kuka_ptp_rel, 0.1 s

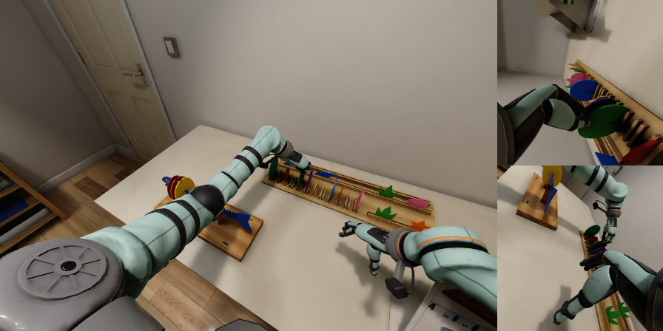R joints 54 49 -55 122 72 -77 50, 421 -61 913, 0 0 -100, 64 77 0, 81, tips 13 -11 103, 18 88 105, 3 89 106. L joints 55 20 -7 53 87 -82 -73, 666 154 883, 50 -6 -87, 4 100 -5, 1, tips 13 -32 105, 18 -46 106, 3 -46 106. Torso joints 261. Base. Head 30 37. Camera 125 43 1394, 62 40 -67, 50 -87 -5

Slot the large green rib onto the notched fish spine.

L: PTP_REL {A1 -0.02, A2 0.00, A3 0.00, A4 0.05, A5 0.00, A6 -0.01, A7 0.03}
L: GRIP(0.4)
L: SET_thumb({thumb_x 0.4, thumb_y -1.6, thumb_z 0.1})
L: SET_index({index_x -0.4, index_y 1.7, index_z -0.5})
L: SET_middle({middle_x 0.0, middle_y 1.3, middle_z -0.3})
